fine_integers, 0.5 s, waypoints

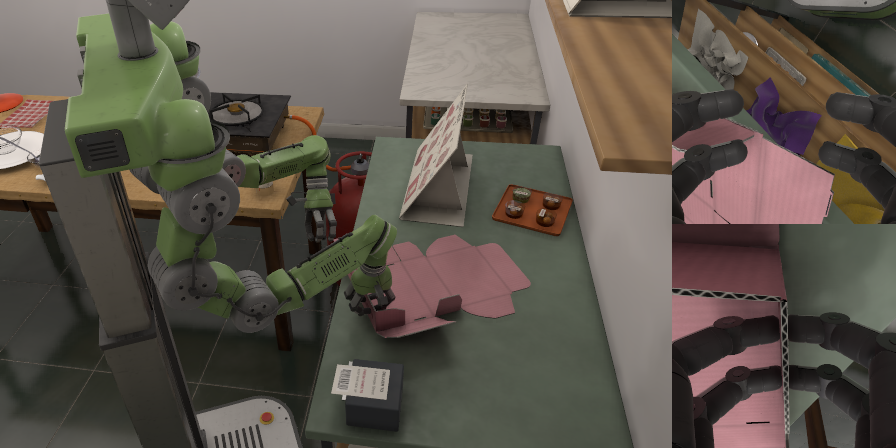R 425 -75 38, -2 15 -99, -100 -1 2, 0, tips 18 -7 130, 18 6 131, -18 7 130, -18 -8 130. L 385 212 36, -13 -55 -83, -9 84 -54, 48, tips 18 32 131, 18 -32 131, -18 -32 131, -18 32 131. Base. Camera 81 -1069 1098, 21 77 -61, 96 -29 -4
42461,-7532,3825,-21577,21498,1890,0,1846,-742,12994,1842,631,13062,-1842,660,13030,-1842,-772,13005,38532,21202,3627,743,-28643,8523,4779,1812,3201,13082,1842,-3178,13088,-1842,-3195,13082,-1842,3174,13075,0,0,0

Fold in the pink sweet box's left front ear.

42452,-7523,3765,-21559,21495,1938,39,1845,654,11945,1842,-1747,11319,-1842,-1575,11283,-1842,1620,11010,38326,21109,3679,731,-28655,8514,4775,1813,3141,13098,1842,-3186,13079,-1842,-3254,13064,-1842,3178,13127,-3,-22,1
